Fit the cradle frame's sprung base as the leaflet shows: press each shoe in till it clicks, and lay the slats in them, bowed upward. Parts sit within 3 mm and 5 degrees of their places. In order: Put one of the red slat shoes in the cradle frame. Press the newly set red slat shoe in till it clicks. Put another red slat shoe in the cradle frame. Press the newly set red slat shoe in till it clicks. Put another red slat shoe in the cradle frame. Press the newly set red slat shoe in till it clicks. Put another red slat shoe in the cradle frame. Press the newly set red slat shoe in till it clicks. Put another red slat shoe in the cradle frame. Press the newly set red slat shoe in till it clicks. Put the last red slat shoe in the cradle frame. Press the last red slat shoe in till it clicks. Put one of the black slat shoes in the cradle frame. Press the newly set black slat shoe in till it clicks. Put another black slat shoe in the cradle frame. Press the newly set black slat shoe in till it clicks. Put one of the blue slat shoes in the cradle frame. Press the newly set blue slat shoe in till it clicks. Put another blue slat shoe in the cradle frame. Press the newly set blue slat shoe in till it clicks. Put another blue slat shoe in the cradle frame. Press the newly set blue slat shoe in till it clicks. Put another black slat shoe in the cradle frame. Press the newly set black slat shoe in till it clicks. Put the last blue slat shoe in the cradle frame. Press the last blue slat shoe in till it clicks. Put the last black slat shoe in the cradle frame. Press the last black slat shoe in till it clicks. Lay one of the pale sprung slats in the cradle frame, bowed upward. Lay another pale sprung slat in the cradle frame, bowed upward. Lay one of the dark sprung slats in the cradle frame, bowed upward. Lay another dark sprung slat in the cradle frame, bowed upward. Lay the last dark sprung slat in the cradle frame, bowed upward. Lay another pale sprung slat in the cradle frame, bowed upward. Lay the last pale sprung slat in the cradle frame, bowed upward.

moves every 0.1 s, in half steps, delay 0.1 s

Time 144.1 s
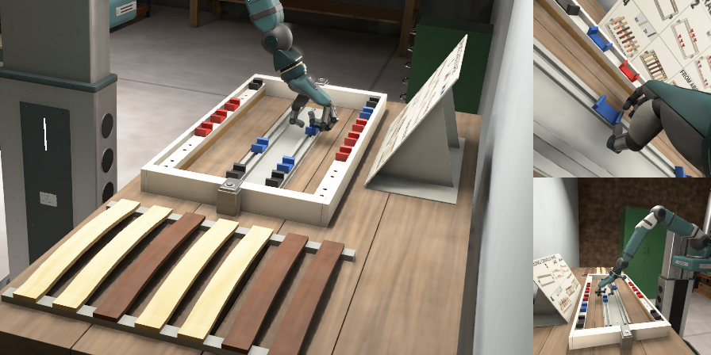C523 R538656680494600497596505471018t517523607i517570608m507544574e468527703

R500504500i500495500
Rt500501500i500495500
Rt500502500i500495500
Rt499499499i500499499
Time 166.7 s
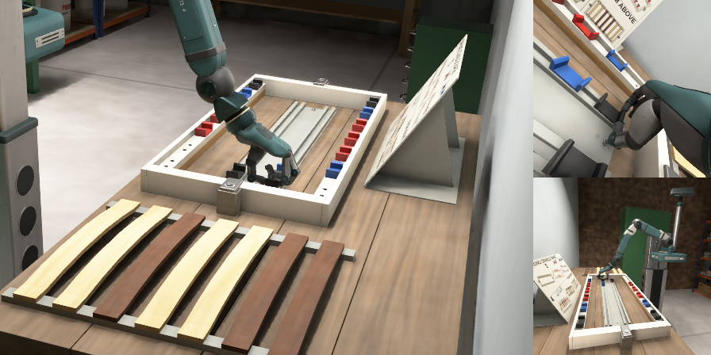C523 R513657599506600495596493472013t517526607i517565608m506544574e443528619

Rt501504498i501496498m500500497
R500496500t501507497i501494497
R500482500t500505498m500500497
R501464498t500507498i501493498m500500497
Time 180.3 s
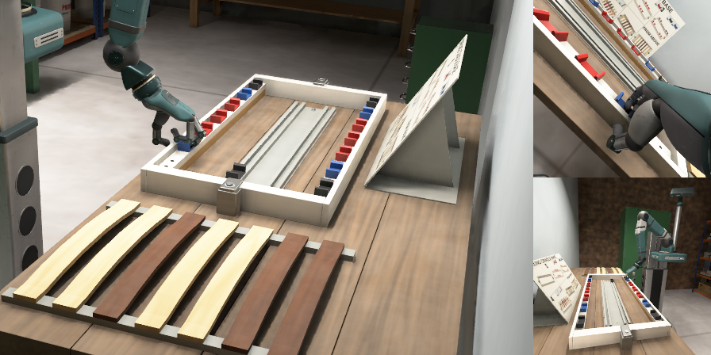C523 R462653634504600500599496484020t517522606i517570604m506544574e439514634

hold
R495522502
R495508502i498507509
R497490501i498508509
R512468488498500508500i498508508m501500500
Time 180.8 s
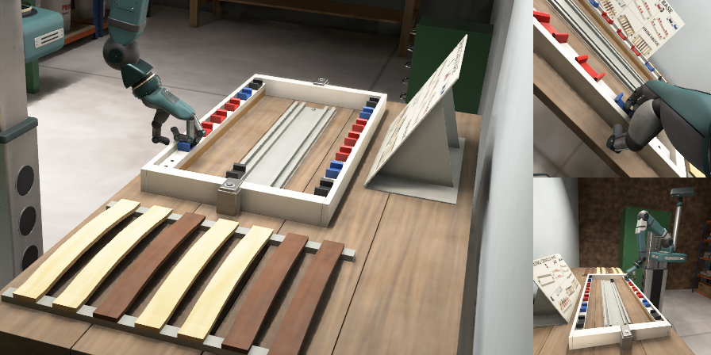C523 R461652634502600500599498484021t517522606i517571609m506544574e438511634

R533452472498502508500i499508505
R557462450498506508500i500501499
R574486433498508508500i501497496
R582506424498508508500i501496496
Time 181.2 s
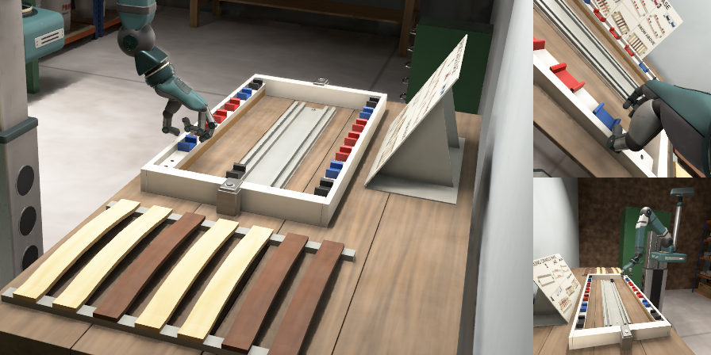C523 R472645626497600499598503480024t517521606i516577612m507544574e431505631

R583512422497508505500i501496496
R576514423498510504500
R567516428500510500500
R554514442498508499500
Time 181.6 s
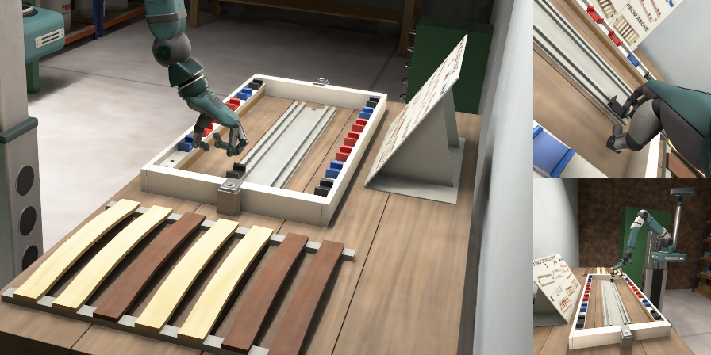C523 R488648611493600499596506474022t517522606i517573608m507544574e435511624

R538510458498506499500
R517506477
hold
hold
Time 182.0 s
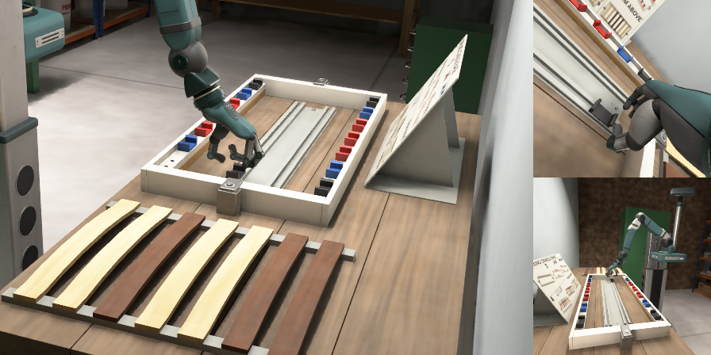C523 R493650605493600499596506471022t517522606i517573608m507544574e436514621

hold
R500512500
R500524500
R500530500
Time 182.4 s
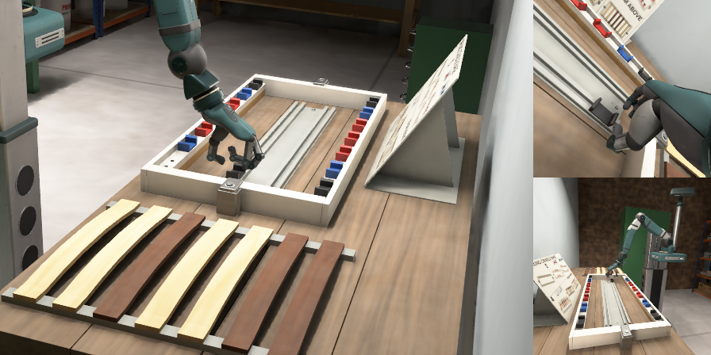C523 R493652605494600499596506471022t517522606i517573608m507544574e437516621

R499530502t500502500i500495500
R500520500499500497500
R500510500t501504500i501495500
R500502500i501495500
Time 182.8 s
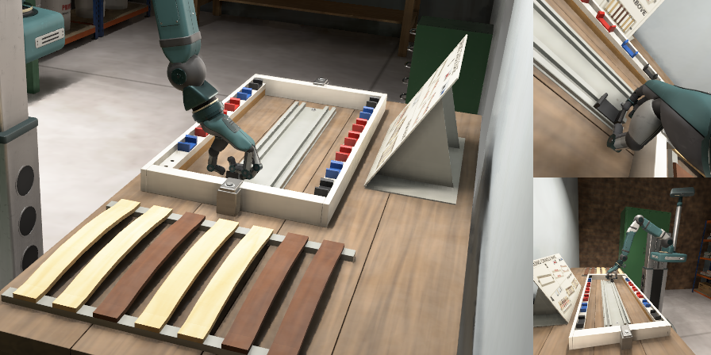C523 R493656605494600498596505471018t517524606i517568608m507544574e439519620

Rt501503500i501495500
Rt500503500i500495500
Rt500499500i500499500
Rt499501499i500498498m500500499
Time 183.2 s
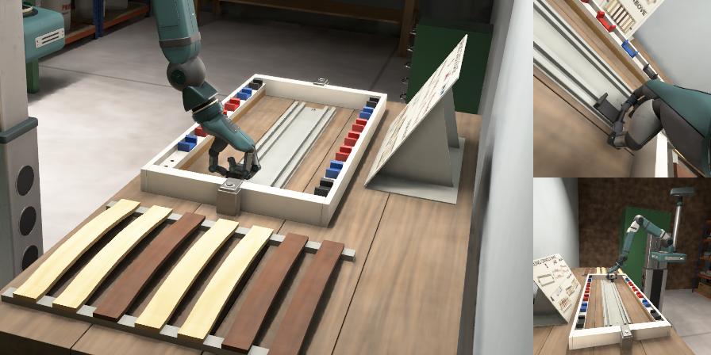C523 R493656605495600498596505471013t517526607i517564608m507544574e439519620

Rt500504498i501495497m500500497
R500498500t500507498i501494497
R500482500t500505498m500500497
R497462501t500506498i501492497m500500497
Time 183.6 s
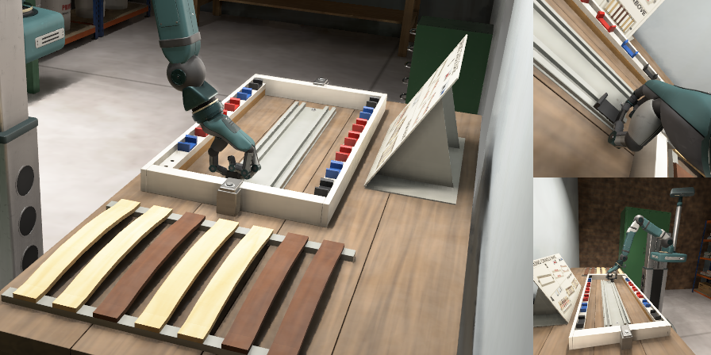C523 R493655605495600498596505471012t517527606i518564608m507544571e439518620

R481442507m500500497
R460436514m500500497
R431452525498498499500i502491496m500500497
R407478533498498499500
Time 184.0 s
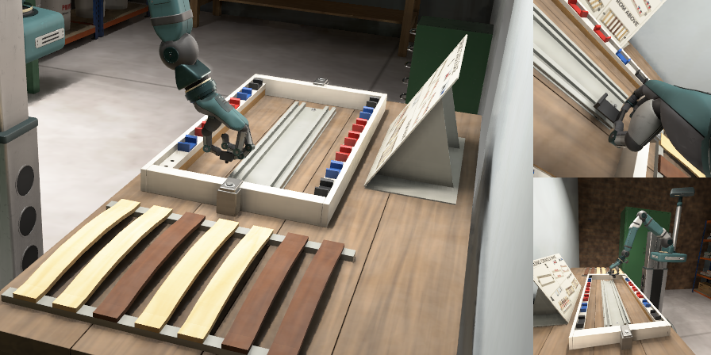C523 R485644608495600498596504472011t517528606i517564608m507544567e431507623

R396492537499498497500m500500497
R400494534499500497500
R419496526498500499500
R445498518m500501498
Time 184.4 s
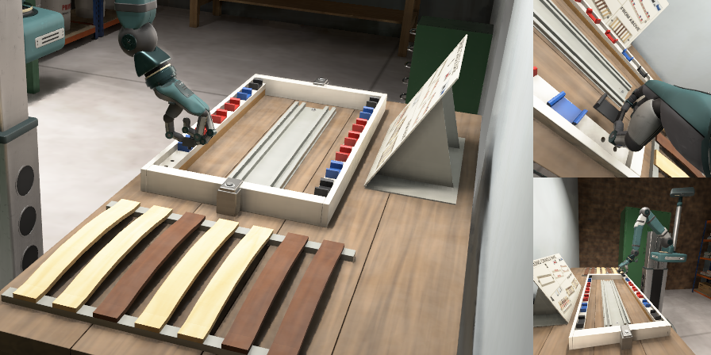C523 R465642614497600496596501472011t517528606i518564608m507544564e427502624

R473500510
R491500505500500500500
hold
R500500500
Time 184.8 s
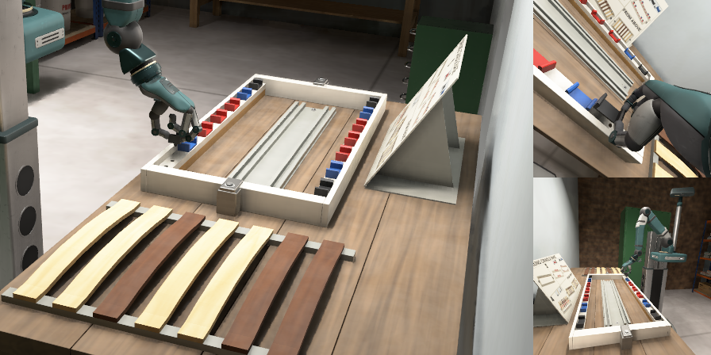C523 R462642616498600496596501472012t517528606i518564608m507545563e426501625

B499500500
B491500500
B477500500
B467500500
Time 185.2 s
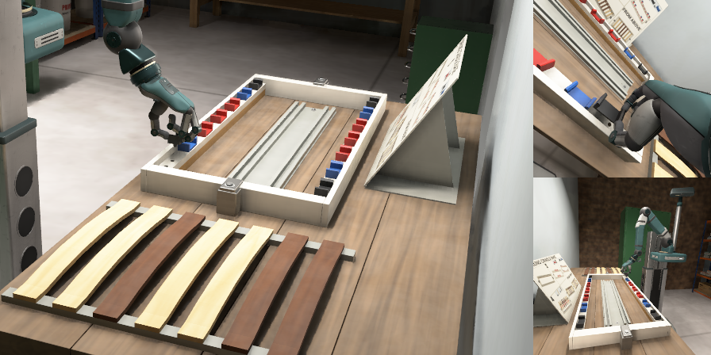C523 R461642612497600496596502472012t517528606i518564608m507545563e425501621

B469500500
B482500500
hold
hold
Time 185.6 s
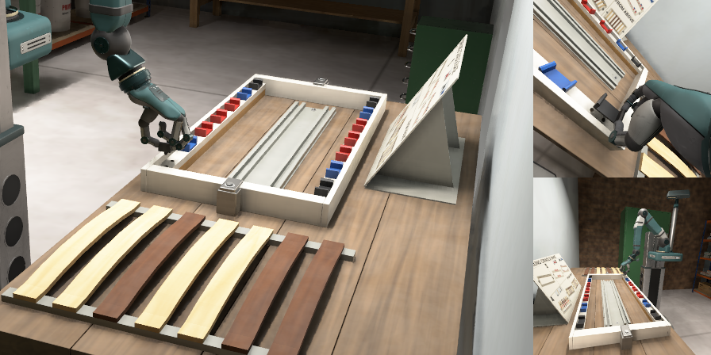C523 R458642604497600496596502472012t517528606i518564608m507545563e423501613

hold
hold
hold
hold
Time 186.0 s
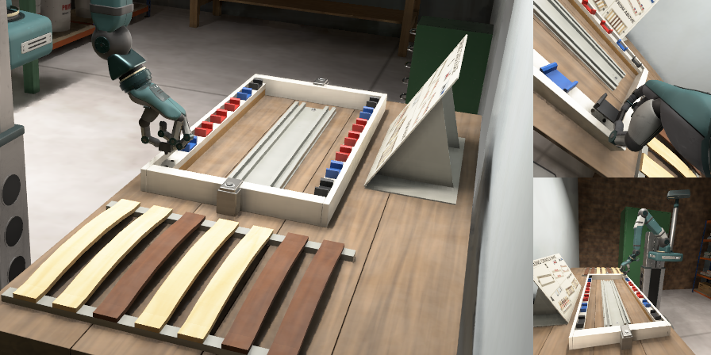C523 R458642604497600496596502472012t517528606i518564608m507545563e423501613

R500514500501502498500
R499528497503504499500
R500532500
R500526500
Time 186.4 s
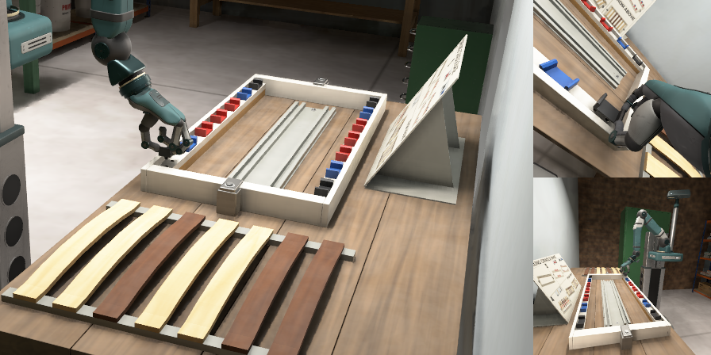C523 R458647604497600498596502471012t517528606i518564608m507545563e426505611

R500518500
R500514500
R500508500
R500504500
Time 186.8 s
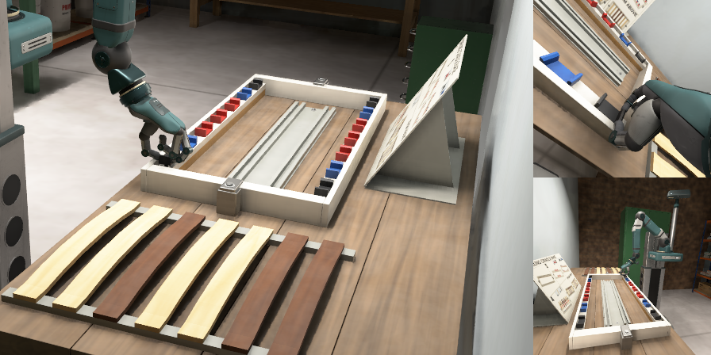C523 R458649604498600498596502471012t517528606i518564608m507545563e429508611

hold
hold
Rt501503499i501495498
Rt499500500i500499500
Rt500498500i500502500
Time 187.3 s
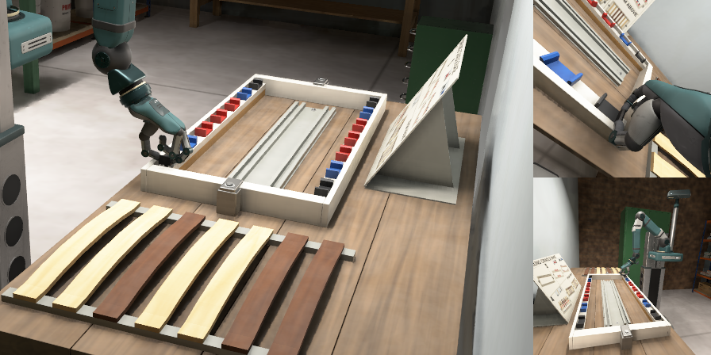C523 R458650604498600497596502471012t517528606i518565608m507545563e429508611

Rt499495502i499504500
Rt499492502i499507499m500499503
Rt499491502i499507499m500499507
R497502501t499492501i499504499m500498507
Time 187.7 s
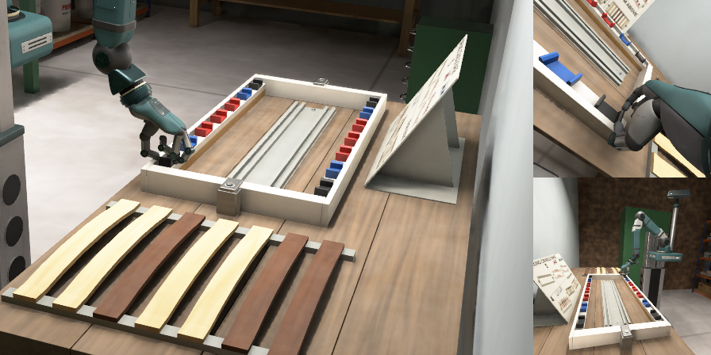C523 R459649604498600497596502471020t516523606i517572608m507544566e429508611

Rt500494500m500499507
R496494503t500495500i500499500m500500505
R495480506501500498500i500499500
R489476519502500496500t500501500
